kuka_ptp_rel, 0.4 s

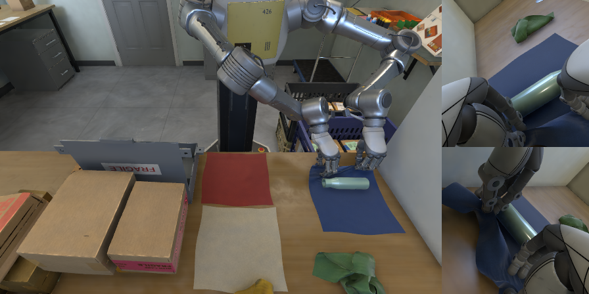R joints 87 4 -113 93 37 -65 122, 538 203 15, 1 0 -100, 98 21 1, 22, tips 17 38 131, 24 73 134, 7 78 134, -11 79 131. L joints 36 70 -64 120 31 -56 67, 577 312 52, -6 0 -100, -99 11 6, 0, tips 19 -51 131, 26 -63 135, 6 -59 133, -11 -58 131. Torso joints 702. Base. Camera 1056 -273 682, -72 10 -69, 15 99 -1

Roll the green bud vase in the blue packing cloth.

R: PTP_REL {A1 -0.07, A2 -0.03, A3 0.01, A4 -0.26, A5 -0.01, A6 0.14, A7 -0.15}
R: GRIP(0.0)
R: SET_thumb({thumb_x 0.4, thumb_y -4.8, thumb_z 3.6})
R: SET_index({index_x -0.4, index_y -2.8, index_z 0.3})
R: SET_middle({middle_x -0.8, middle_y -5.8, middle_z 0.1})
R: SET_ring({ring_x 0.0, ring_y -9.0, ring_z 0.0})
L: PTP_REL {A1 -0.03, A2 0.02, A3 0.01, A4 0.07, A5 -0.06, A6 -0.04, A7 0.05}
